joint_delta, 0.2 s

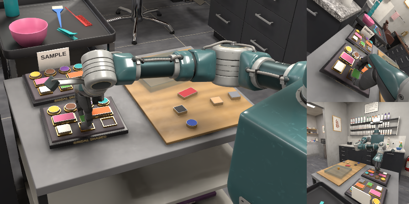R joints 72 13 -77 85 35 -95 86, 616 46 56, -1 0 -100, 94 -35 -1, 25, tips 15 27 124, 24 67 125, 7 67 125, -10 43 56, -22 42 51. Torso joints 646. Camera -156 518 734, 60 -55 -57, -66 -75 4

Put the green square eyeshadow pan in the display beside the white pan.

R492498496494492509503485t501513497i499493498m499493498r500500500l501499501
